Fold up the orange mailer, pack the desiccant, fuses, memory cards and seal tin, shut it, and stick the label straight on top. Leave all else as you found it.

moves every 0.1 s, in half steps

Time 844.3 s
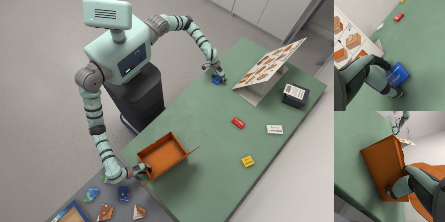C565 R459779283541588475576481562003t511535602i517551603m503550604e389753339 L577783438500600500421500561067t512500604i518420605m503421605e523729516

hold
R499520499
R499524499
R499526499
R500528497
R500528497
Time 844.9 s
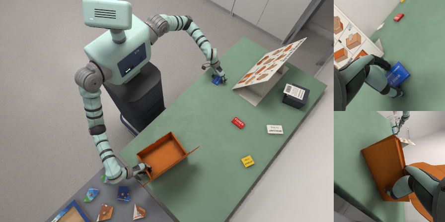C565 R459780283541588475577481561003t510535601i517551604m504551604e389753339 L577783439500600500421500561067t512500604i518420605m503421605e523729516

hold
hold
hold
hold
R501526499t505517492i500489496m500491497
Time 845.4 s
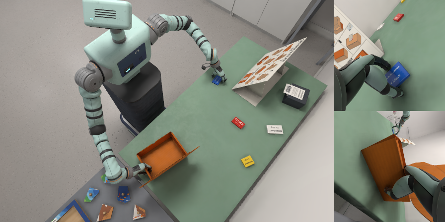C565 R459780283541588475577481561003t510535601i517551604m504551604e389753338 L577783439500600500421500561067t512500604i518420605m503421605e523729516

R503526500500500500500t504513495i500492497m500493498
R503526500t504510496i500494498m500494498
Rt504508497i500496498m500495498
Rt504507498i500497499
Rt504506499m500496499
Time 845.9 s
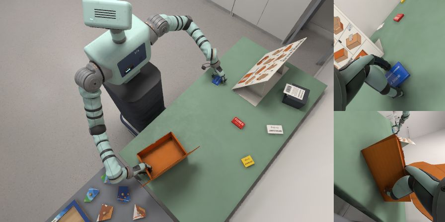C565 R459780283541588475577481561004t510534601i517551603m503551605e389753339 L577783439500600500421500561067t512500604i518420605m503421605e523729516

Rt503505499i500498500m501497499 Lt500495500i500504500m500503500
Rt501502499i500499500m500499500 Lt500493500i500506500m500505500
Rt499501499i500501500m500501500 L501500496t500493500i500506500m500505500
R500520500t499500499i500501500m500502500 Lt500493500i500506500m500505500
R500514500t500499500i500502500m500502500 Lt500494500i500506500m500505500
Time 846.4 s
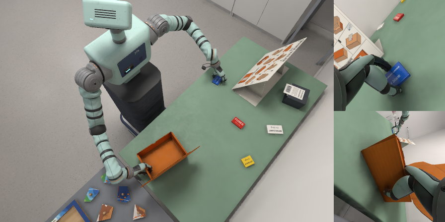C565 R459780284541588477577481561007t510531602i518552604m503552605e389753339 L578784438500600500421500561055t513493604i518427605m503426605e523729516

R500504500t500499500i500503500m500503500 L498500496t500495500i500506500m500505500
R499492501t501493500i500507500m500507500 L497500497t500495500i500506500m500505500
R499470504t502487501i500513501m500509500 L497500500t500500501i500501500m500505500
R498454509t502487502i500513501e493498499 Lm501500500
R498466509t502491502i500506501 L497502503t501492500i500504500m500501500
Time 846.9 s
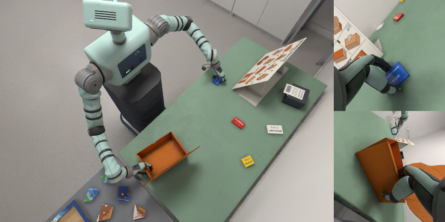C565 R459775284541588476577481561028t511521603i518564605m503560605e388753338 L578784438500600500421500561048t512492605i518431605m503431605e523729516

Ri500500501 Lt501483498i500509500m500503500
R499496501500500500500i500496501 Lt502478496i500513498m500506499
R500498500
R497492503501500501500i500498500 Li500514498m500508499
R491460519511502512500 L499498501
